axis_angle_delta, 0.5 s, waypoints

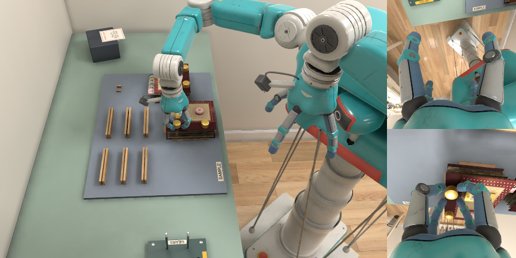R 336 -420 75, -6 10 -99, -97 -22 4, 33, tips 0 -23 123, 23 0 123, 0 23 123, -23 0 123. L 352 -36 396, 0 0 -100, 0 -100 0, 126, tips 0 73 123, 73 0 123, 0 -73 123, -73 0 123. Base. Camera 797 151 883, -45 -48 -75, -76 65 3

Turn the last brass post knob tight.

right position: 0.0 0.0 0.0; rotation: -0.06 0.08 -1.00 7.9; gripper: 2.2; thumb: 0.0 0.3 0.0; index: -0.6 0.0 0.0; middle: 0.0 -0.8 0.0; ring: 0.6 0.0 0.0
left position: 0.0 0.0 0.0
